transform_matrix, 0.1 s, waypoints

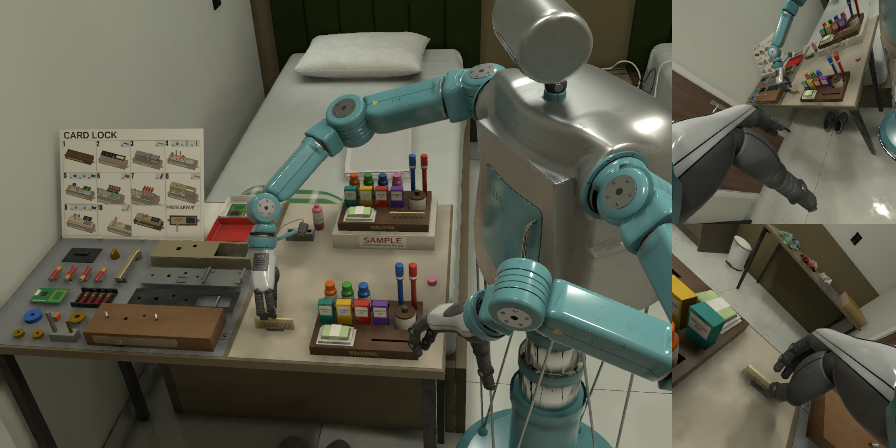R 581 -214 861, 0 0 -100, 46 89 0, 16, tips 15 32 124, 24 62 125, 6 63 125. L 395 305 1102, 1 0 -100, -47 88 -1, 96, tips 15 12 123, 21 -106 124, 4 -106 125. Base. Camera 727 971 1854, -21 -80 -55, -95 31 -9
right matrix: -0.889 0.457 -0.003 0.581 0.457 0.889 -0.002 -0.214 0.002 -0.003 -1.000 0.861; gripper: 0.016; thumb: 0.015 0.032 0.124; index: 0.024 0.062 0.125; middle: 0.006 0.063 0.125
left matrix: -0.883 -0.470 0.006 0.395 -0.470 0.883 -0.004 0.305 -0.003 -0.006 -1.000 1.102; gripper: 0.096; thumb: 0.015 0.012 0.123; index: 0.021 -0.106 0.124; middle: 0.004 -0.106 0.125
base: 0.000 0.000 0.000

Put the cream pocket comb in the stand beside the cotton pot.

right matrix: -0.892 0.452 -0.002 0.581 0.452 0.892 -0.002 -0.214 0.001 -0.003 -1.000 0.858; gripper: 0.015; thumb: 0.016 0.031 0.124
left matrix: -0.879 -0.477 0.001 0.395 -0.477 0.879 -0.003 0.305 0.000 -0.003 -1.000 1.101
